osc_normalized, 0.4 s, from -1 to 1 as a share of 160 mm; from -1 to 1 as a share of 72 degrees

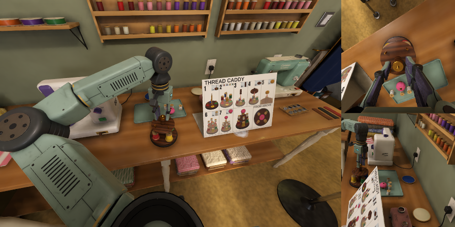R 627 -80 154, 0 0 -100, 53 85 0, 36. Base. Camera 236 -20 536, 71 -18 -68, -25 -97 0

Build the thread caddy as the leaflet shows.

[0.006, -0.008, 0.001, 0.002, 0.001, 0.702, 0.40, 0.000, 0.000, 0.000]
